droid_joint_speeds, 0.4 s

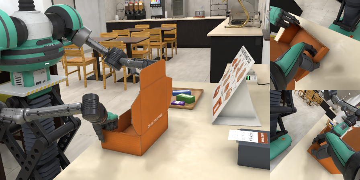R joints 28 33 -30 86 88 -88 -79, 413 -126 43, -7 19 -98, -23 95 20, 10, tips 17 38 123, 26 71 125, 8 54 126, -10 44 55, -22 41 50. L joints 47 25 -51 79 66 -89 -70, 474 105 35, 10 29 -95, 30 91 30, 28, tips 15 -25 124, 24 -70 125, 6 -68 125, -10 -41 64, -22 -40 58. Torso joints 354. Base. Camera 943 -921 495, -43 86 -28, 90 43 -5

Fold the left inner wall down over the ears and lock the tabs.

[0.00, 0.00, 0.00, 0.00, 0.00, 0.00, 0.00, 1.00, 0.000, 0.000, 0.000, 0.000, 0.000, 0.000, 0.000, 0.000, 0.000, 0.000, 0.000, 0.000, 0.000, 0.000, 0.000, -0.01, 0.00, -0.01, 0.00, -0.02, 0.02, 0.01, 0.72, 0.000, 0.000, 0.000, 0.000, 0.000, 0.000, 0.000, 0.000, 0.000, 0.000, 0.003, 0.004, 0.002, 0.004, 0.005, 0.000, 0.000, 0.000, 0.000]
